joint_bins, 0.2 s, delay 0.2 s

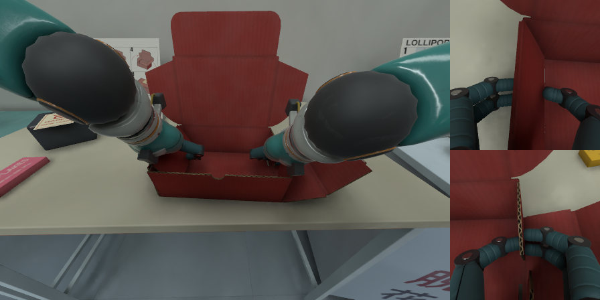R joints 75 47 -91 119 -161 81 16, 480 -115 23, 69 -2 -72, -3 -100 0, 0, tips 0 -10 129, 12 5 130, -12 5 130. L joints 91 49 -105 119 -148 66 20, 478 112 27, 59 -4 -81, -5 -100 1, 33, tips 0 32 130, 12 -18 129, -12 -18 129. Torso joints 475. Base. Head 0 35. Camera 195 0 244, 82 0 -57, 0 -100 0

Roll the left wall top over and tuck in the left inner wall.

127 128 128 128 127 128 128 0 128 128 128 128 128 128 128 128 128 129 129 129 130 130 129 127 70 128 133 131 128 124 129 128 124 129 128 128 128 128 128 128
